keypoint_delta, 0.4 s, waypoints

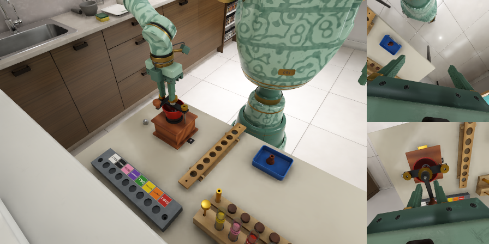R -72 451 598, 1 100 0, 79 -1 -61, 30. L 519 347 492, 1 100 0, 99 -1 -13, 110. Base. Camera 654, -3 70 72, 100 4 0

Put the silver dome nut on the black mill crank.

R481470520493500491503500509 L501500500499500501499499501 B500500500
